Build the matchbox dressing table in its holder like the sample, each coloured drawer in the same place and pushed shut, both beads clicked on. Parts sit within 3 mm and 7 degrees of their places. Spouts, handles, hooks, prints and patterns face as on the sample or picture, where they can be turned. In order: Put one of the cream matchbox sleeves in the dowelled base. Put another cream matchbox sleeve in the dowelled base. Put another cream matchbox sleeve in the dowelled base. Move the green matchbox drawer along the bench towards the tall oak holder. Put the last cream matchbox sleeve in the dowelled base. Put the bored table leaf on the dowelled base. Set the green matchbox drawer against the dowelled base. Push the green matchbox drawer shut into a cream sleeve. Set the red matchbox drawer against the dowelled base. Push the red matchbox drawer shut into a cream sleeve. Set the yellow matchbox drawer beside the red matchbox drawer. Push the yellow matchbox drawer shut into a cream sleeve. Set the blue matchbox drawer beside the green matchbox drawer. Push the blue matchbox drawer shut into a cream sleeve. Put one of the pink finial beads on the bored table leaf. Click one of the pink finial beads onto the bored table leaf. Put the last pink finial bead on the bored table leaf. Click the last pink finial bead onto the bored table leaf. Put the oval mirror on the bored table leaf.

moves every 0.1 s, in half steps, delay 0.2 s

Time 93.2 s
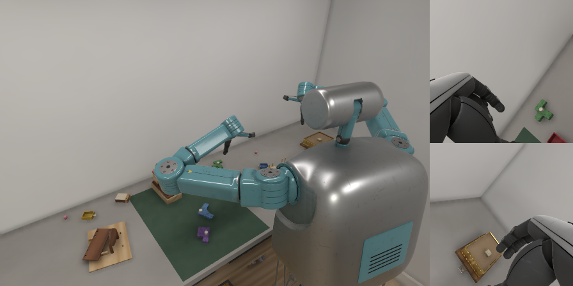C531 R602653563506599508558490581055t515512624i521582625m504582625e655618521 L499658500493598520532521407033t515486624i516420626m506456574e460635417

B496570555
B496571557
B496572557
B496572557
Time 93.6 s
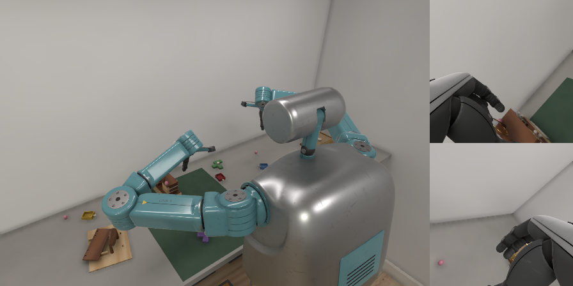C531 R549653547505599509544490589055t515512624i521582625m504582625e607618514 L458658468490598519547521414033t515486624i516420626m506456574e433635379

B496571556
B496569555
B496567554
B497565552
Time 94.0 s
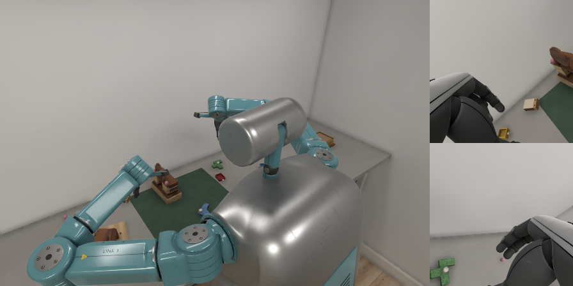C531 R503653525503599510530490595055t515512624i521582625m504582625e572618503 L425658433487598517559521422033t515486624i516420626m506456574e416635347

B497562550
B497559546
B498554543
B499549539
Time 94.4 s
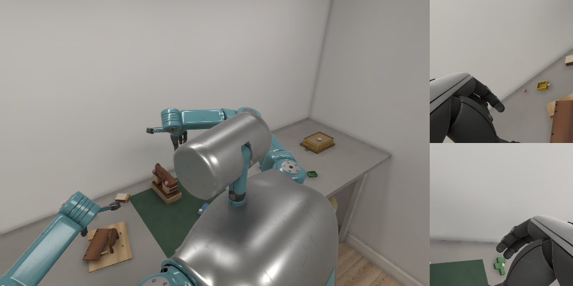C531 R460653495502599510515490598055t515512624i521582625m504582625e531618484 L397658392485598515570521432033t515486624i516420626m506456574e402635305

B499543535
B499538530
B499532525
R501500502 B499525520
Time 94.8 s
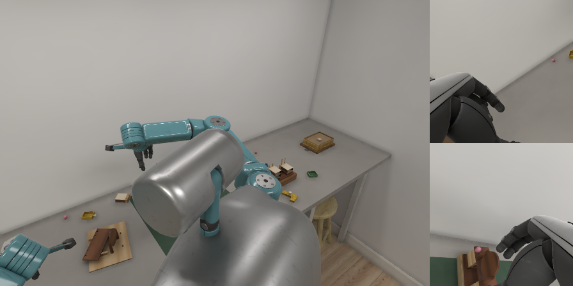C531 R432653469501599510503490599055t515512624i521582625m504582625e502618465 L381658359483598513578521441033t515486624i516420626m506456574e396635272

B500518515
B500512509
hold
hold
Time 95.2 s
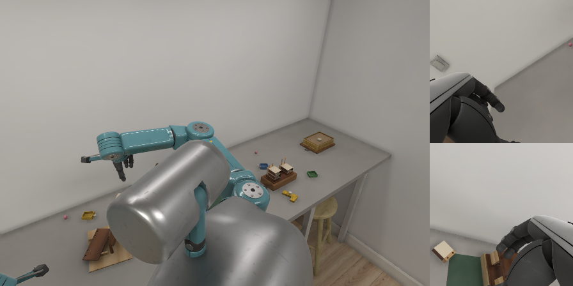C531 R419653455500599511498489599055t515512624i521582625m504582625e487618454 L375658343482598512581521445033t515486624i516420626m506456574e395635254

hold
hold
hold
hold
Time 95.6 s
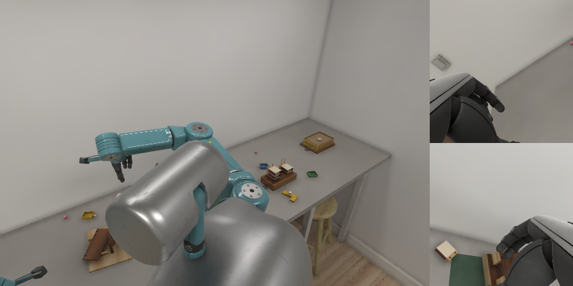C531 R419653455500599510498490599055t515512624i521582625m504582625e486618453 L375658343482598512581521445033t515486624i516420626m506456574e394635252

hold
R494518510e500498500
R488538520497502499500e500498500
R481558533496504500500e499496498
